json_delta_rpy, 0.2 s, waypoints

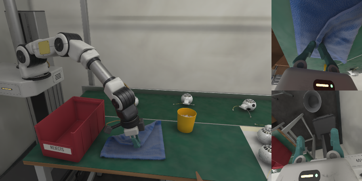R 398 67 181, 0 0 -100, 0 -100 0, 72. L 236 729 28, -9 22 -97, -98 -19 4, 5. Camera 784 863 490, -89 -22 -40, -24 97 0

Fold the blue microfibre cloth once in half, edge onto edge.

{"right": {"position": {"x": -0.4, "y": -0.5, "z": 0.3}, "rotation": {"roll": 0.1, "pitch": -0.1, "yaw": 0.0}}, "left": {"position": {"x": -12.1, "y": -11.7, "z": 30.8}, "rotation": {"roll": -2.3, "pitch": -3.6, "yaw": 3.6}, "grip": 0.09}}
